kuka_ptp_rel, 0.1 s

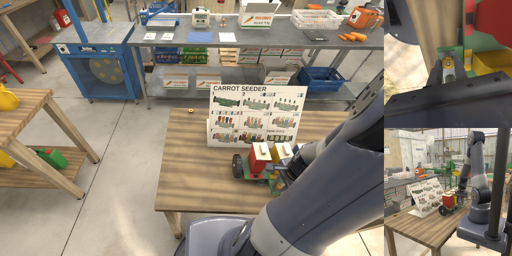R joints 38 20 125 4 33 38, 282 -164 86, 6 0 -100, 98 19 6, 25. Torso joints 534. Base. Camera 18 156 716, 65 2 -76, 4 -100 0

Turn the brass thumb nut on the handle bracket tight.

PTP_REL {A1 -0.37, A2 0.08, A3 -0.17, A4 -0.83, A5 0.26, A6 3.42}
GRIP(19.8)
